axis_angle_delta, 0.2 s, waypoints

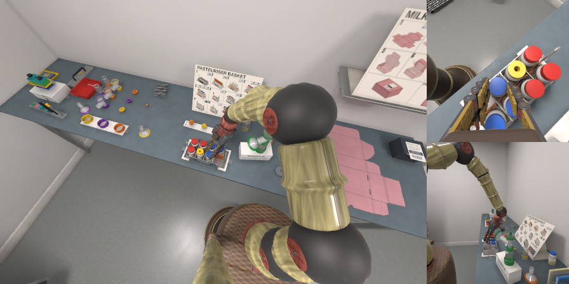R 374 336 104, -35 28 -90, 62 78 0, 35. Base. Camera 38 215 895, 45 14 -88, 30 -95 0

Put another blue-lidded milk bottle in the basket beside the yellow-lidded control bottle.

position: 0.0 0.1 0.0; gripper: 4.5
base: 0.0 0.0 0.0
